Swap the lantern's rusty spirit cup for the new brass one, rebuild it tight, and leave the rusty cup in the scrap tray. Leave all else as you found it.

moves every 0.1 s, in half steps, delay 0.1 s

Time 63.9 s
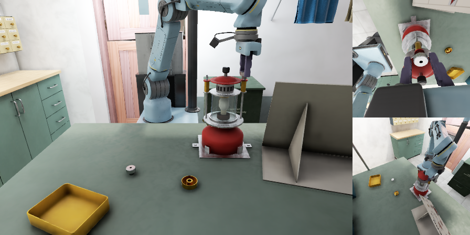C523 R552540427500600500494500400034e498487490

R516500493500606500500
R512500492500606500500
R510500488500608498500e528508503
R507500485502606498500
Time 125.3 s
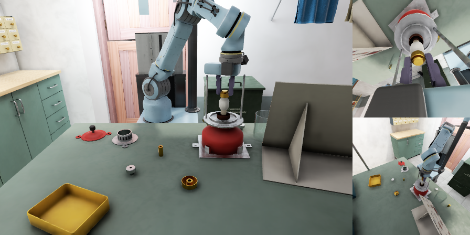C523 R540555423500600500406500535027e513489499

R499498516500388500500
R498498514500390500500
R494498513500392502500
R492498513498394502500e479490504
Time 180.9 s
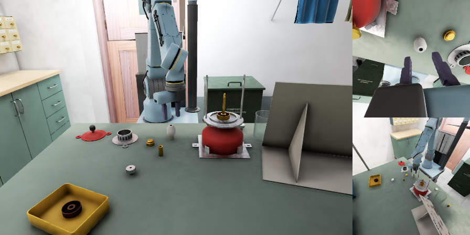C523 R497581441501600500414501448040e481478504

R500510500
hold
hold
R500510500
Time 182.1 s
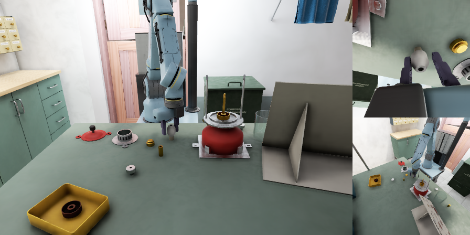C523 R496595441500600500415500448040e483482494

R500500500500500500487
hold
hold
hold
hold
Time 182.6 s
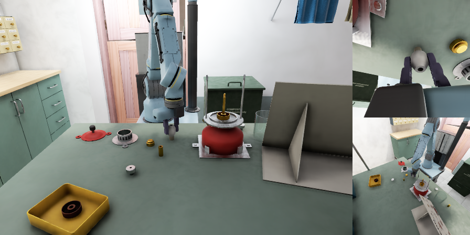C523 R496595441500600500415500448030e483482494

hold
R500488500500500500495
R502472500
R509452504500494500500
R521434508500484500500
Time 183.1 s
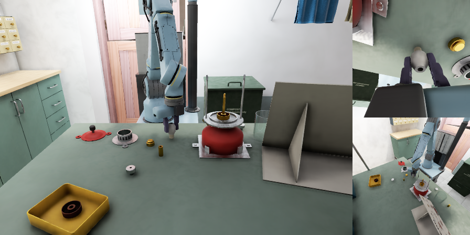C523 R496592441500600500415500448030e483481496

R538416513500474500500
R550408515500468500500
R556406516500464500500
R556406516500462500500
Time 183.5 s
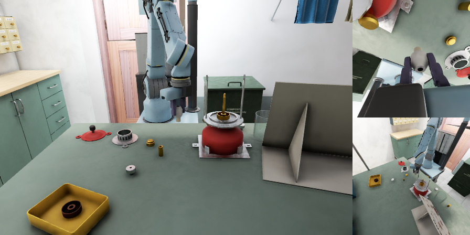C523 R504574443500600500425500433030e481477508

R557408512502462500500
R562408507502460500500
R567416492500456500500
R572426472500452500500
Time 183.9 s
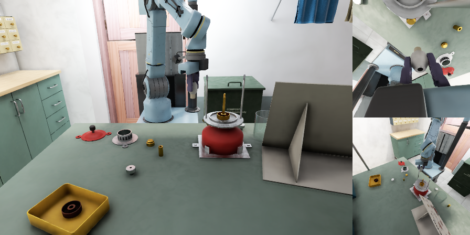C523 R517553446500600500448500414030e481475515

R572450450500452500500
R565476434500454500500e543526430
R550496434500464500500
R538508444500474500500
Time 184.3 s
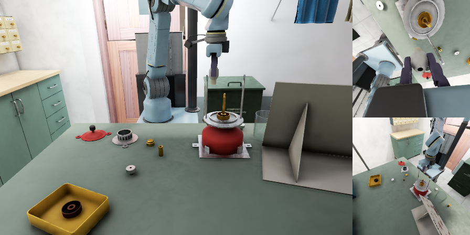C523 R532541436500600500482500402030e487479504

R519516465500486500500
R507518485
R501512496498498498500
hold
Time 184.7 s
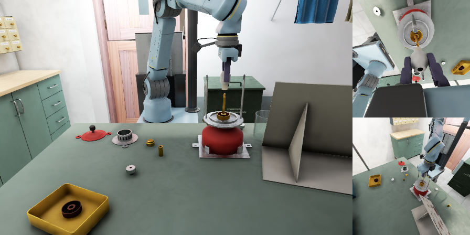C523 R537544428499600500495500400030e492483496

R500500500500500500500
hold
hold
R500508498
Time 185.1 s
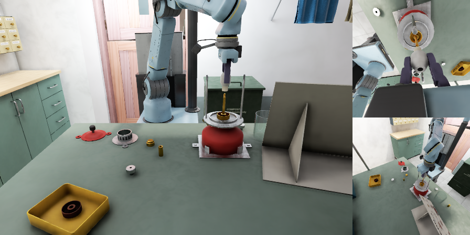C523 R538545428500600500495500400030e492483496

R500516498
R500518498
R500516500
hold
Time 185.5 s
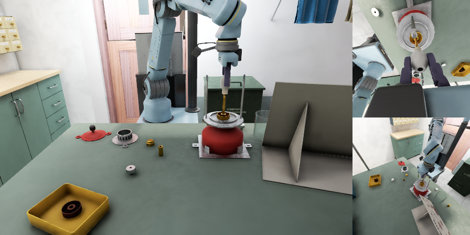C523 R538547427500600500495500400030e492483495

hold
hold
R500514500
R500528500
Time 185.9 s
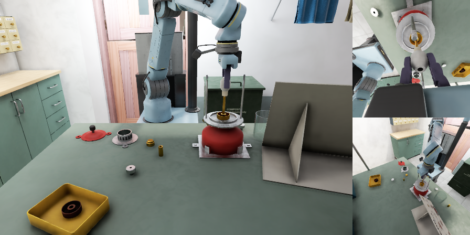C523 R538548427500600500495500400030e492483495

R500540500
R500548500
R500548498
R500546498
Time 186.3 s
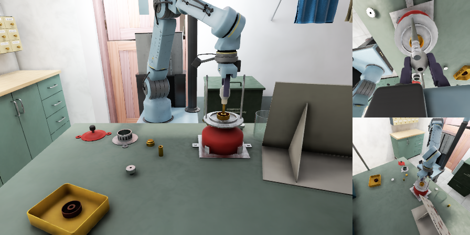C523 R538557428500600500495500400030e493484493

R502534500
R502520500
R502510500
hold
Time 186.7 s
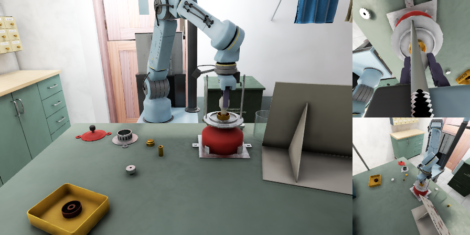C523 R538564427500600500495500400030e493485491

hold
R500502500500500500510
hold
hold
hold
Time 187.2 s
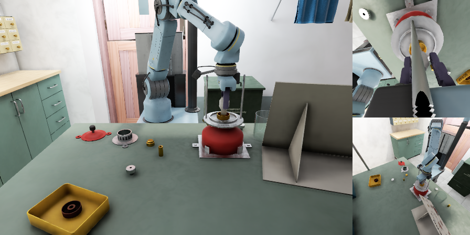C523 R538565428500600500495500400040e493485491

R500494502
R501484504
R501462506
R501438504
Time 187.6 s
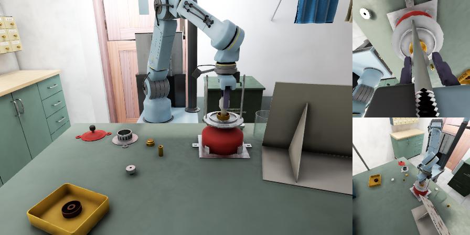C523 R538563428500600500495500400040e493485492

R496420501
R490416500500498500500
R475416502500494500500
R455418504502492500500
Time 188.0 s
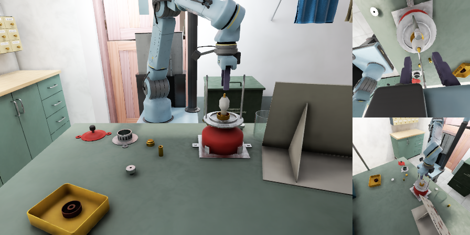C523 R537547428500600500495500400040e491482496

R430430506502490500496
R411456507500490500500
R405494507500490500500
R401530507500490502500
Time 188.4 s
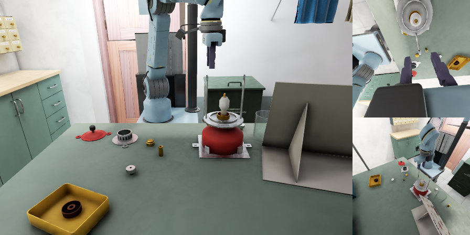C523 R523533429500600500502500400036e484479503

R407560508500490502500
R416578505500490500500
R426586505500490500500
R430594504500490500500
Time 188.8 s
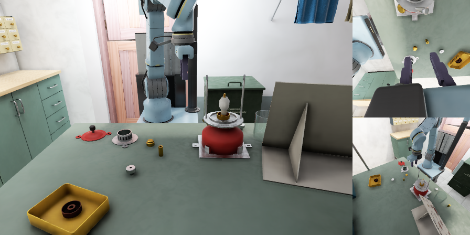C523 R502544431500600500510500401036e478477508

R434596504500490500500
R436596505500490502500
R438596505500492502500
R440596504500492500500
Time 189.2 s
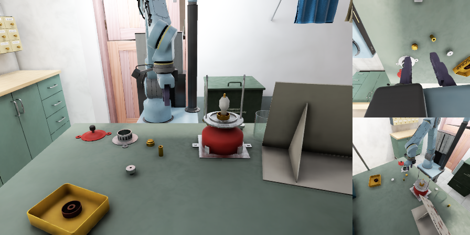C523 R487565432500600500518500402036e475477505

R443592502500492500500
R451582503498492500500
R465564504
R484544501500498500500
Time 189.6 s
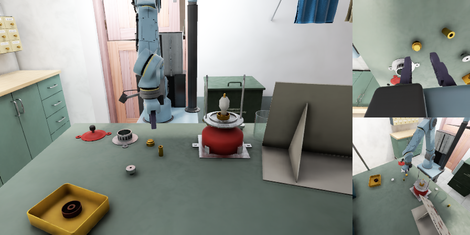C523 R475585433500600500524500403036e472481496

R496524499
hold
hold
R500500500
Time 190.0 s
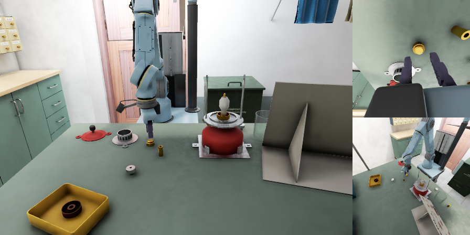C523 R473591433500600500525500403036e471482492

hold
R500504500
R500512500
R500524498
R501536496
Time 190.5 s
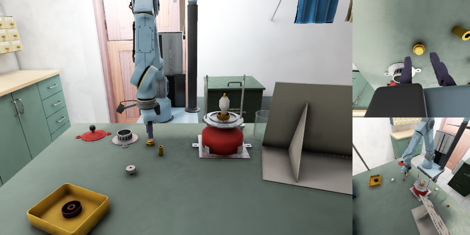C523 R473593433500600500525500403036e471483491

R503536496
R503528494
R501516494e509506485
hold
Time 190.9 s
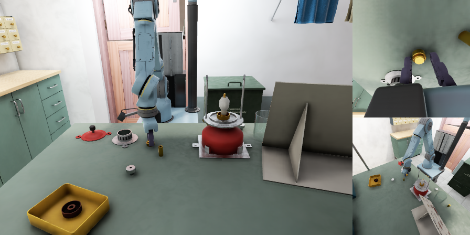C523 R473600433500600500525500403036e471485486

hold
hold
R500500500500500500481
hold
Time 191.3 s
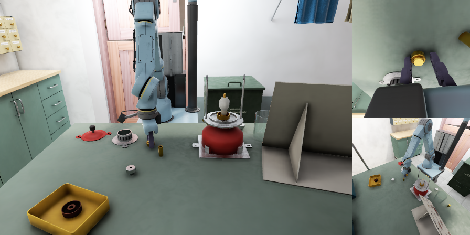C523 R473600432500600500525500403036e472486485

hold
hold
hold
hold
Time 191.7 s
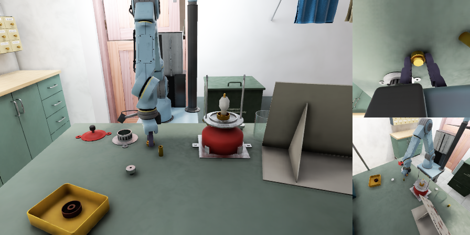C523 R473601432500600500525500403026e472486485

hold
hold
R500488500
R502472500500498500500
R510448500500494500500
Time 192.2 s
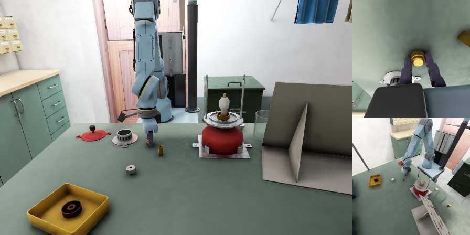C523 R473599432500600500525500403026e472485485

R521428498500488500500
R533412496500480500500
R546402494500474500500
R552398495500472500500
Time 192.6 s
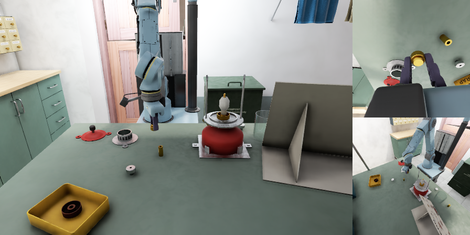C523 R479582431500600500536500407026e473481495

R550398495500472500500
R550396495500470500500
R550400495500472500500
R550402493502472500500
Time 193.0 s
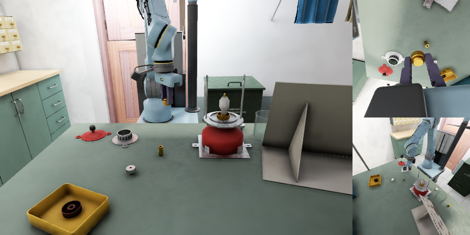C523 R490559430500600500556500417026e475477505

R554400493502470500500
R560404492500470500500
R564410493500470500500
R575420491500468500500
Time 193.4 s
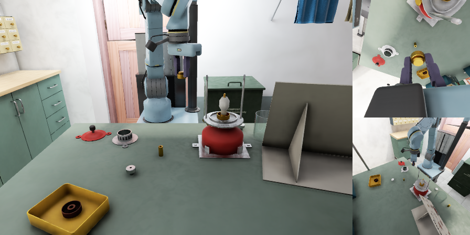C523 R503537429500600500573500432026e477477507

R583438488500468500500
R585474489500470500500
R583510488500472500500
R573550489500472500500
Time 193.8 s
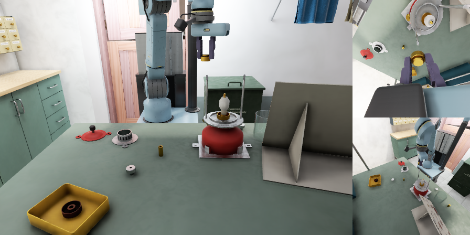C523 R521527426500600500587500451026e481479500

R561578491500470500500
R546588494500470500500
R527578497500476500500
R513556498500486498500
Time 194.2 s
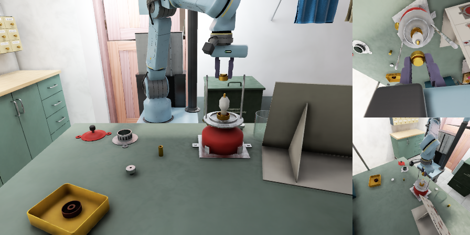C523 R533544425500600500596501471026e486483493

R504534499
R500514500
R500504502
hold
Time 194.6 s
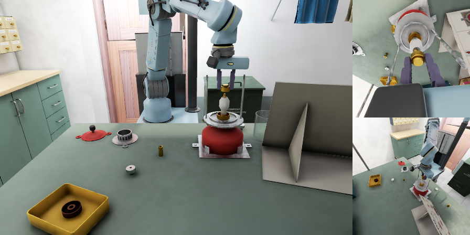C523 R534550424500600500597500475026e487484490

hold
R500504500
R500512500
R500514500
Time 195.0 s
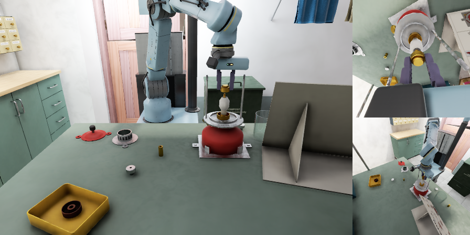C523 R534551425500600500597500475026e487484490

R500514500
R500514502
R500512500
R500506500
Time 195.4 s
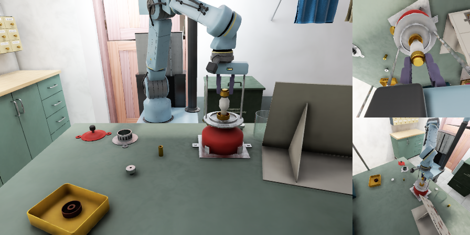C523 R534555425500600501597500475026e487484490

hold
hold
R502502502500530500500
R503502507500564500500
R505502507500586500500e519496518
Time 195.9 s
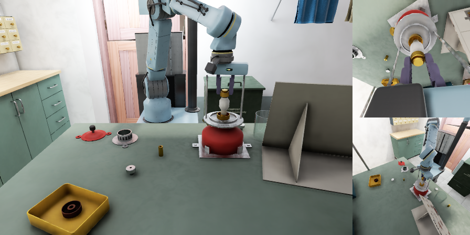C523 R534555425500600500594500466026e487484490

R507502507500596500500
R509502506500602500500
R509502506500602500500
R509502504500600498500
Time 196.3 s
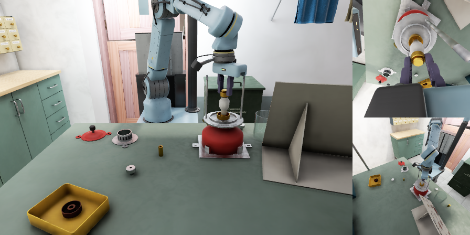C523 R535555427500600500549500413026e491484493

R512502500500602498500
R510502500500602500500
R511502498500600500500
R509502496500602498500
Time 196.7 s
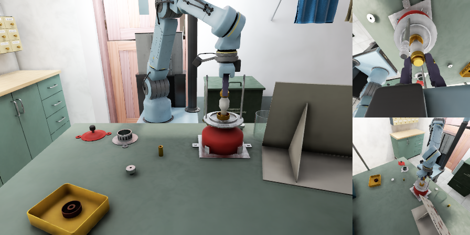C523 R538555427500600500476500403026e495484495

R509502494502602498500
R508502491502604498500
R506502491502606498500
R504502489502606498500
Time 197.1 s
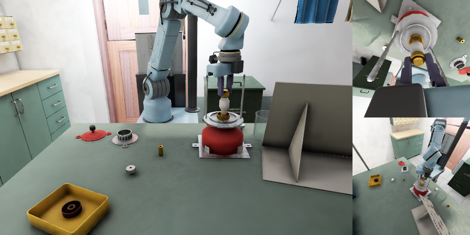C523 R540555425500600499414500449026e499485495

R502502488502608498500
R498502487502608498500e526508503
R496502489500610498500
R494502489500610498500
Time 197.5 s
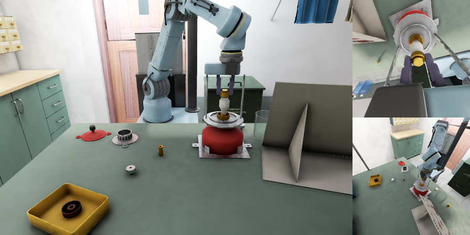C523 R540555423499600500404499528026e504486495

R492502490500612498500
R491502492500614498500
R491502494500608498500
R488502498500608498500
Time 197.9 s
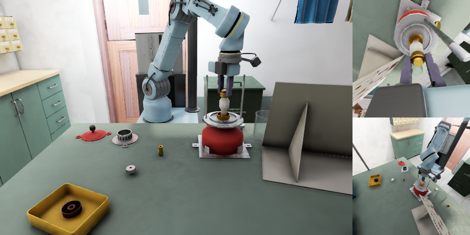C523 R538555421499600500458500591026e508488496

R488502500500610498500
R489502502500612498500
R489502504500610498500e527506517
R491502504500598498500
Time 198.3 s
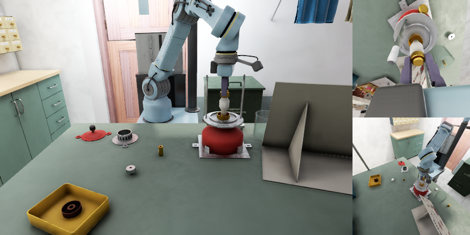C523 R536555421500600500539500592026e512488498

R493502505500580500500
R498502502500546500500
R498502500500518500500
hold
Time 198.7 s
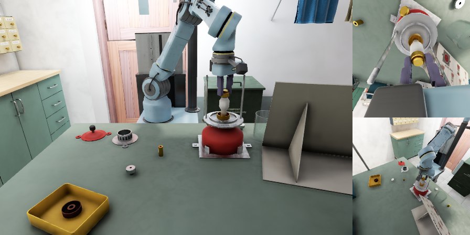C523 R534555422500600500583500556026e516489501

hold
R501502494500468500510
R502502488500432500509
R506502487500408500500
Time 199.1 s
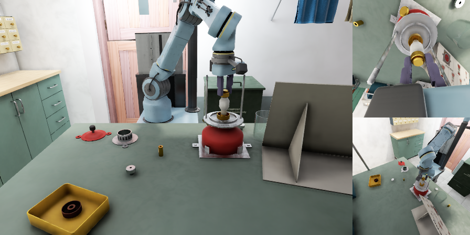C523 R534555422500600500579500562028e516489501

R510500490500394500500
R514498492498390500500
R517498497498388500500
R518498503498388502500
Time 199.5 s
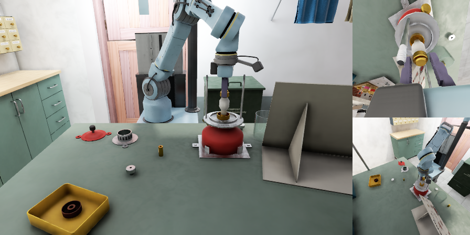C523 R536555419500600500515500599035e511489496

R517500505500388502500
R513500508500392502500
R512500510500390500500
R510500514500390500500
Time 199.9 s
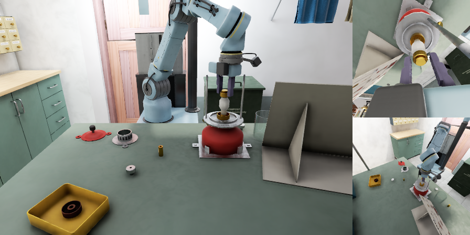C523 R540555420500600500435500576035e507488494

R507500516498388502500
R503498517498390502500
R501500516500390500500
R495500515500392500500
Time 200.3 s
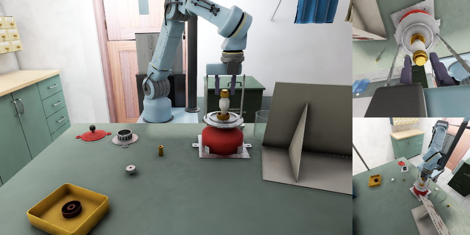C523 R541555424500600500400500502035e502486494

R493500515500392502500
R492500513500394502500
R488500508500398500500
R486498510498400500500
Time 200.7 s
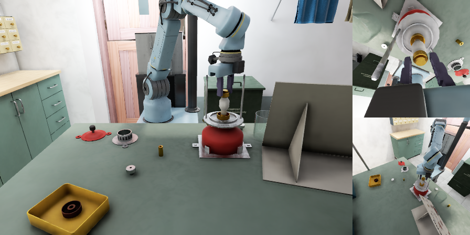C523 R540555427500600500431500428035e497485494

R485500505498400502500
R485500503500398502500
R486500500500400500500
R486500498500400500500
